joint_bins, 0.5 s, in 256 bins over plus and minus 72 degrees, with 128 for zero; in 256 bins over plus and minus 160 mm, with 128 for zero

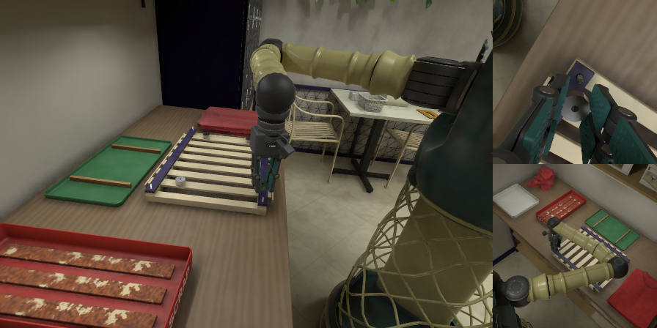R joints 95 82 82 130 88 87 -12, 528 -403 90, 0 0 -100, 86 -51 0, 23. Torso joints 634. Base. Camera 971 -38 457, -62 -61 -49, -73 68 8

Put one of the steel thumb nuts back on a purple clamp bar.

127 124 127 127 127 126 131 38 128 128 128 128
